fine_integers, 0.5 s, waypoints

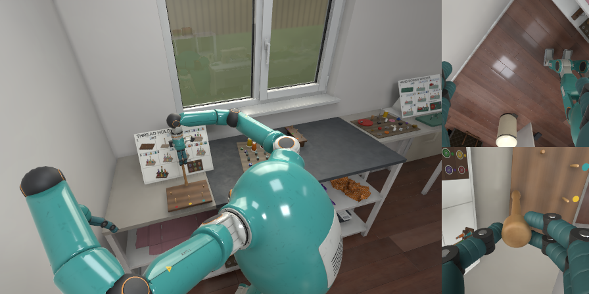R 554 -70 195, 0 0 -100, -86 52 0, 19, tips 0 -19 145, 12 17 146, -12 17 146. L 315 484 359, 0 0 -100, 0 -100 0, 126, tips 0 75 145, 12 -74 147, -12 -74 147. Base. Camera -195 528 892, 52 -65 -56, -80 -60 -6
55386,-7010,19519,-15418,27311,-12,1931,0,-1917,14456,1152,1717,14613,-1151,1731,14617,31513,48386,35933,31406,0,11,12610,0,7512,14545,1151,-7407,14654,-1152,-7407,14654,0,0,0

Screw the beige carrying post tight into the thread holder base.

55417,-6909,19522,382,31393,-70,474,0,468,13339,1151,-209,13829,-1151,-185,13836,31529,48396,35926,31417,8,-5,12610,0,7512,14545,1151,-7407,14654,-1152,-7407,14654,-9,-11,0
